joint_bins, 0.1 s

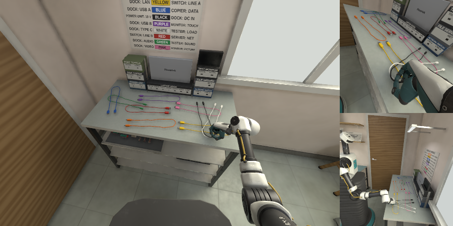R joints 22 17 80 48 -76 -25, 521 -246 821, -13 26 -96, 89 46 0, 0, tips 18 39 106, 19 51 108, 6 43 70, -10 40 62, -21 39 56. Torso joints 396. Base. Head 1 46. Camera 78 -2 1499, 68 2 -73, 2 -100 0

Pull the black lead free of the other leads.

128 128 128 128 128 128 0 128 128 128 128 128 128 128 128 127 128 128 127 128 128 127 128 128 128 128 128 128
